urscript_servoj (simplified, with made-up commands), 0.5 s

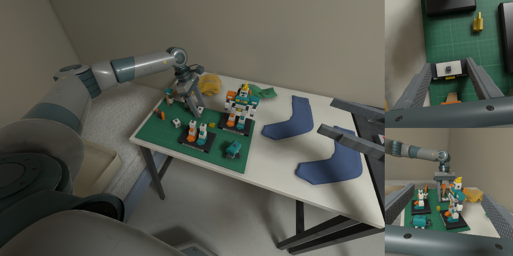R joints 31 29 -7 113 -76 70 -36, 582 -109 261, 18 98 -7, 98 -19 -4, 128. L joints 68 53 -71 87 -85 75 -51, 660 310 26, 7 -40 -92, -99 -17 0, 65. Torso joints 612. Camera 123 40 575, 57 33 -75, 50 -87 0
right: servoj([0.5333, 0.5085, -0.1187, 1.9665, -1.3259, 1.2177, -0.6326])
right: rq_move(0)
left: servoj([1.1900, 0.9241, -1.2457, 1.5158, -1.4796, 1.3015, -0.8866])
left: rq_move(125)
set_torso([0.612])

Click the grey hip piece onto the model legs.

right: servoj([0.5383, 0.5099, -0.1187, 1.9695, -1.3259, 1.2174, -0.6249])
left: servoj([1.2597, 1.0062, -1.2618, 1.7279, -1.5356, 1.2682, -0.4892])
left: rq_move(145)
set_torso([0.609])
